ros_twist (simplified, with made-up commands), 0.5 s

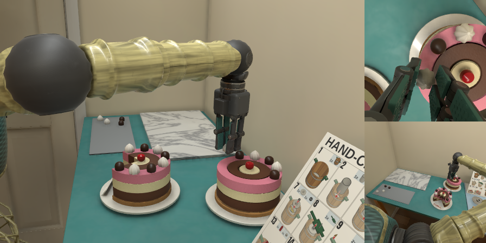R 671 -585 145, 0 1 -100, 13 -99 -1, 24. Camera 105 -1199 481, 53 79 -32, 83 -55 2

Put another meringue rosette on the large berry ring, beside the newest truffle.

twist: {linear: {x: 0.001, y: 0.004, z: -0.015}, angular: {x: 0.00, y: 0.00, z: 0.00}}
gripper: {position: 0.022}
